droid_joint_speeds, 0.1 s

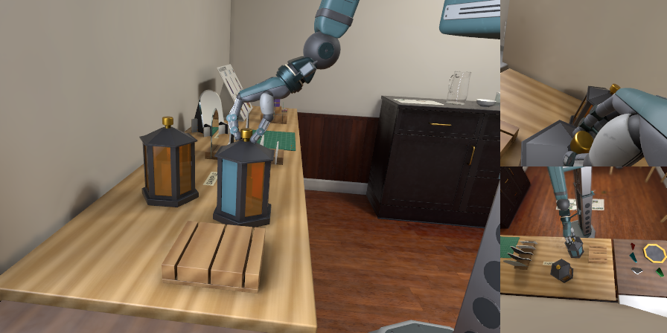R joints -74 66 99 -31 24, 194 584 942, -19 25 -95, 57 82 10, 20, tips 17 29 123, 21 63 125, 5 64 123. Torso joints 868. Base. Camera -491 811 1123, 89 -31 -33, -31 -95 5

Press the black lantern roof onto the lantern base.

[0.00, -0.13, 0.11, 0.01, 0.00, 0.80, 0.000, 0.000, 0.000, 0.000, 0.000, 0.000, 0.000, 0.000, 0.000, 0.000, 0.000, 0.000, 0.00]
